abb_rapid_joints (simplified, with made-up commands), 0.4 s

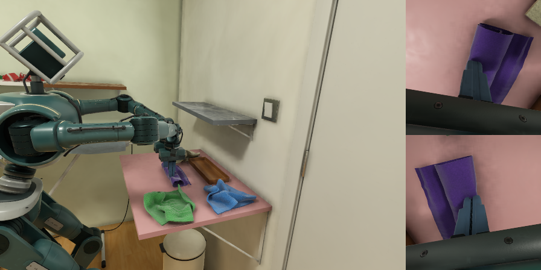R joints 96 17 -106 78 98 -77 -30, 517 -57 39, 1 -1 -100, -100 -1 -1, 1. L joints 96 18 -106 78 98 -76 -31, 520 63 36, 1 -1 -100, 100 0 1, 0. Torso joints 332. Base. Camera 230 -996 490, 40 88 -26, 91 -40 7
T_ROB_R: MoveAbsJ [95.8,16.6,-106.3,78.4,98.0,-76.9,-30.2], v10, fine, tool0;
T_ROB_R: g_MoveTo 0.9;
T_ROB_L: MoveAbsJ [95.5,17.7,-106.4,78.2,98.4,-76.2,-31.1], v10, fine, tool0;
T_ROB_L: g_MoveTo 0.0;
Set_torso [331.7];
Set_base [0.0,0.0,0.0];

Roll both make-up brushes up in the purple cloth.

T_ROB_R: MoveAbsJ [95.0,15.3,-105.9,74.5,98.3,-77.5,-32.8], v40, fine, tool0;
T_ROB_R: g_MoveTo 5.4;
T_ROB_L: MoveAbsJ [94.6,16.4,-106.1,74.3,98.5,-76.6,-33.6], v40, fine, tool0;
T_ROB_L: g_MoveTo 4.1;
Set_base [-0.2,0.3,0.0];
